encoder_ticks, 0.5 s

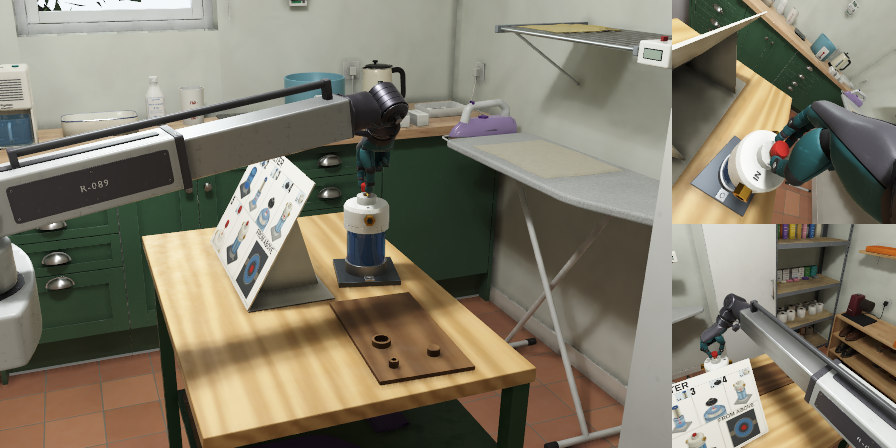R joints -3 97 309 35 -83 -70, 850 154 218, 0 1 -100, 29 96 1, 19, tips 15 30 122, 24 64 123, 6 64 122, -8 28 64, -17 31 56. Torso joints 677. Base. Camera 113 -1201 690, 41 84 -34, 90 -44 0
2013,3147,309,2447,1099,1252,19,15,30,122,24,64,123,6,64,122,-8,28,64,-17,31,56,677,0,0,2048

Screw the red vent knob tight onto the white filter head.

2014,3157,310,2446,1090,1257,4,17,40,118,23,58,121,6,60,120,-8,28,64,-17,32,57,677,0,0,2048
